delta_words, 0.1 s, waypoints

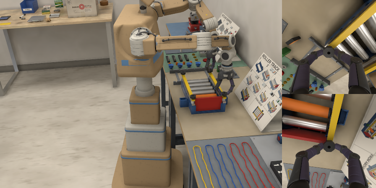R 423 876 1476, 0 100 0, 98 0 21, 25, tips 0 -21 146, 0 21 147. L 404 876 1781, 0 100 0, -63 0 -78, 25, tips 0 21 145, 0 -21 146. Base. Camera 995, -3 50 86, 100 5 0

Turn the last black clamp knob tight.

R right 0 cw 22 open 7t500496500i500504500 L up 1 away 1 cw 22 open 7t500505500i500496500
